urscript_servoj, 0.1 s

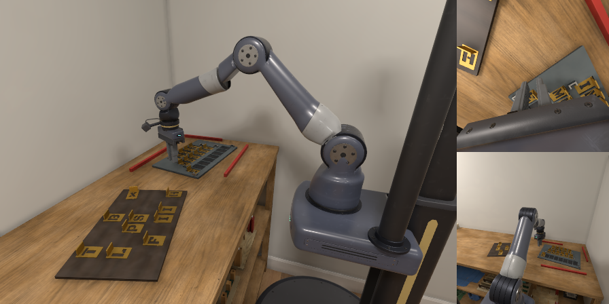R joints 3 54 58 0 69 116, 637 -31 74, -1 0 -100, 88 -48 0, 17. Torso joints 503. Base. Camera 161 730 468, 29 -88 -39, -95 -32 1
servoj([0.0523, 0.9361, 1.0054, -0.0045, 1.2041, 2.0180])
rq_move(216)
set_torso([0.503])
set_base([0.000, 0.000, 0.0000])

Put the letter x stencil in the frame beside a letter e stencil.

servoj([0.0190, 0.9718, 0.9366, -0.0054, 1.2305, 2.2085])
